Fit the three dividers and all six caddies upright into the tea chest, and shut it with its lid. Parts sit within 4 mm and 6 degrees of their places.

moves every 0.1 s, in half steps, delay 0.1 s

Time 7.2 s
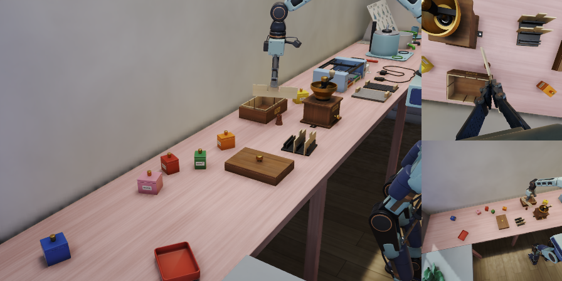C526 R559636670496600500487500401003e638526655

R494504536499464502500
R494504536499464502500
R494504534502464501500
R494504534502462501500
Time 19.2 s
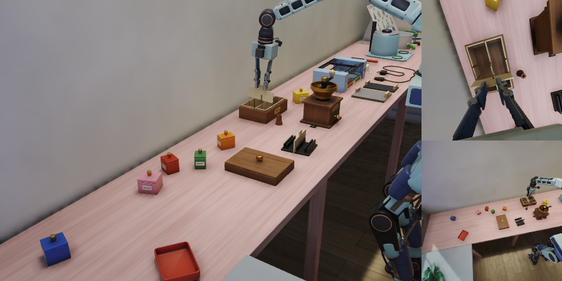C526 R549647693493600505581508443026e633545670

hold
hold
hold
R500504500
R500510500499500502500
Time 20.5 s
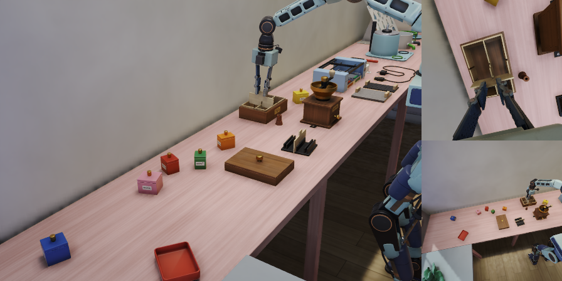C526 R549655693496600503581505442026e630553671

R497534501
R498534499498500499500
R498526499
R498518499
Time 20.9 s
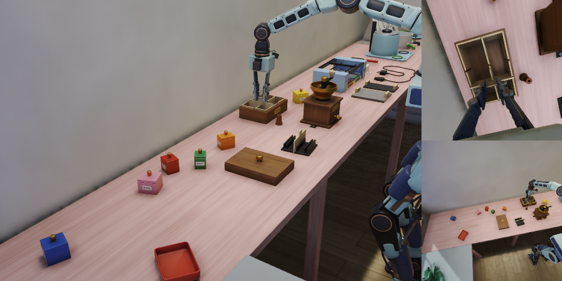C526 R549662694499600500582501442026e628560672

R500508500
R500502500
hold
hold
R500502500500500500511
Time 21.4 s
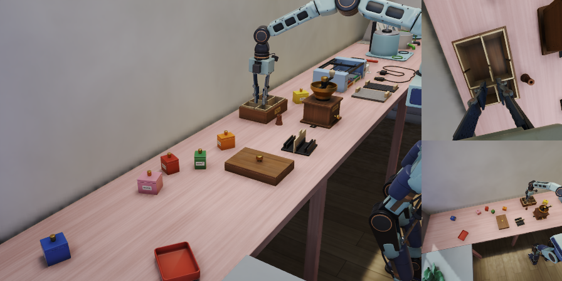C526 R549663694499600500582500442026e628560672

hold
hold
hold
hold
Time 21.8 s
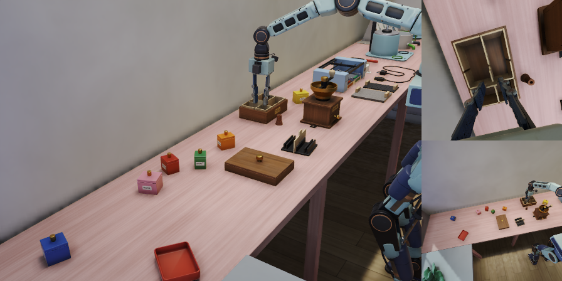C526 R549664694499600500582500442038e628560672

hold
R500484500
R501466496500502500500
R507448479500510500500
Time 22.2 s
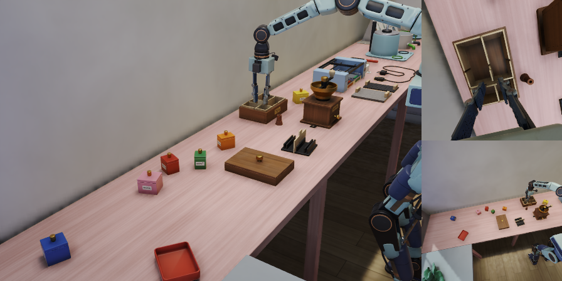C526 R549660693499600500581501442038e628558671

R515442459500522500506
R521452442500530500500
R524468432501536498500
R525482430501536498500
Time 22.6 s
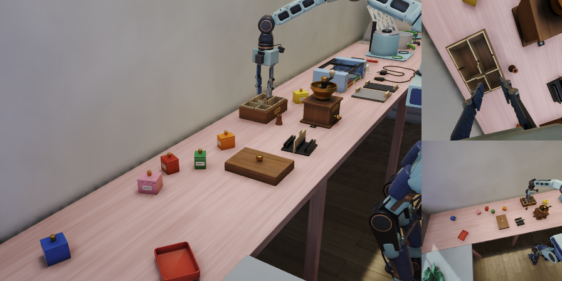C526 R553650682499600500567501426044e632543666

R524486426500536500500
R525488430498536499500
R523490430498536499500
R523494428498536499500
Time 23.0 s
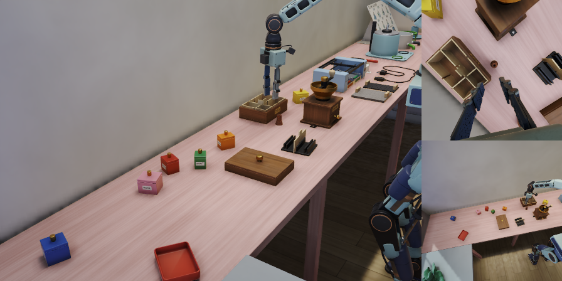C526 R558648666499600500545501411044e634533658

R525494428500538500500
R525494428501538498500
R524498432499536497500
R525500428498536499500
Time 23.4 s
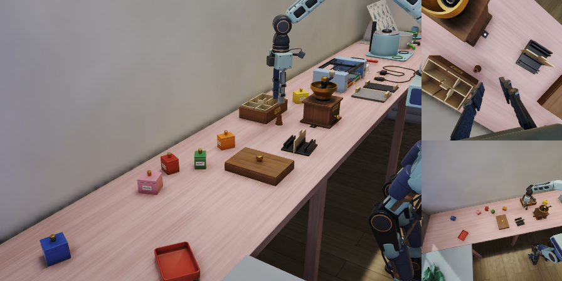C526 R564647651499600500518500402044e636526648

R525502430500536500500
R525502430500536500500
R525502430498536499500
R525502430498536499500
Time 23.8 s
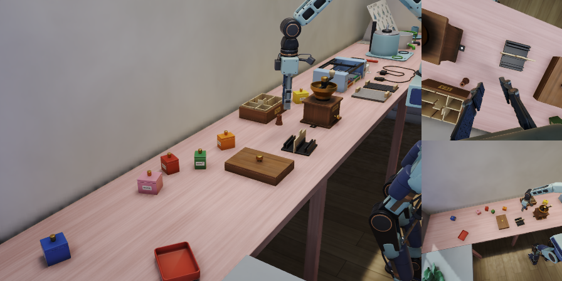C526 R569647635499600500491500400044e638521638

R525506430500536500500
R525510430500536500500
R525512430498536499500
R523518436498532499500
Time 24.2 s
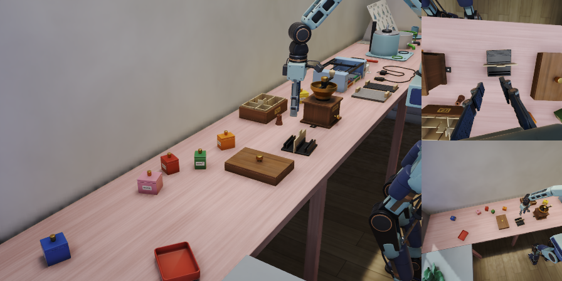C526 R574649620499600500464500407044e639519628

R521526442500528500500e494506468
R513530464500518500500
R505528485500510500500
R501518498
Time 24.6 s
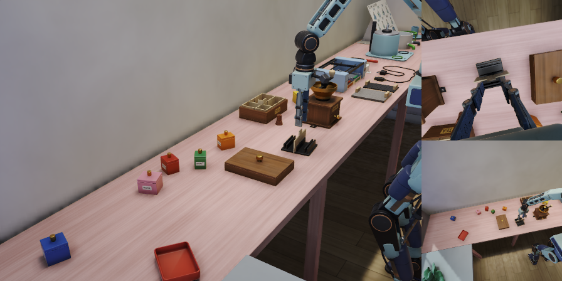C526 R577655612499600500450500413044e637520623

R500508500
R500502500
hold
hold
R499514502
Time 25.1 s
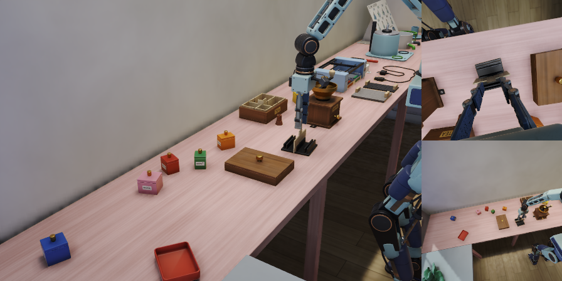C526 R578656612499600500450500413044e637521623

R501528503499500497500
R501536503
R500532500500500500460
R500522500499500502460
